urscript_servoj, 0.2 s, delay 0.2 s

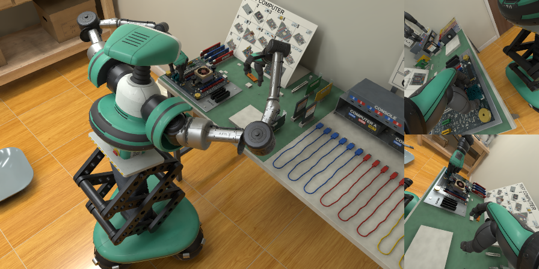R joints 125 65 -79 100 124 -84 -33, 492 -204 1031, 0 0 -100, 25 97 0, 70, tips 15 4 124, 23 89 125, 7 89 125, -10 41 67, -21 39 60. L joints -33 102 59 134 125 -60 -39, 371 146 888, -1 -1 -100, -5 100 -1, 18, tips 15 -23 124, 14 -69 125, 6 -45 63, -10 -43 56, -22 -42 51. Torso joints 127. Base. Camera -412 -952 1964, 43 51 -74, 76 -65 -1
servoj([2.1815, 1.1264, -1.3843, 1.7474, 2.1671, -1.4694, -0.5680]) # right
rq_move(70) # right
set_thumb([0.015, 0.004, 0.124]) # right
set_index([0.023, 0.089, 0.125]) # right
set_middle([0.007, 0.089, 0.125]) # right
set_ring([-0.010, 0.041, 0.067]) # right
set_little([-0.021, 0.039, 0.060]) # right
servoj([-0.5713, 1.7764, 1.0233, 2.3422, 2.1788, -1.0527, -0.6893]) # left
rq_move(206) # left
set_thumb([0.015, -0.023, 0.124]) # left
set_index([0.014, -0.069, 0.125]) # left
set_middle([0.006, -0.045, 0.063]) # left
set_ring([-0.010, -0.043, 0.056]) # left
set_little([-0.022, -0.042, 0.051]) # left
set_torso([0.127])
set_base([0.000, 0.000, 0.0000])

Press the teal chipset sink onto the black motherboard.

servoj([2.1813, 1.1235, -1.3848, 1.7447, 2.1664, -1.4696, -0.5679]) # right
set_index([0.023, 0.090, 0.125]) # right
set_middle([0.006, 0.090, 0.125]) # right
set_ring([-0.010, 0.041, 0.066]) # right
servoj([-0.5818, 1.7708, 1.0109, 2.3411, 2.1683, -1.0454, -0.7040]) # left
rq_move(248) # left
set_thumb([0.018, -0.057, 0.111]) # left
set_index([0.020, -0.036, 0.111]) # left
set_middle([0.006, -0.045, 0.064]) # left
set_ring([-0.010, -0.042, 0.056]) # left
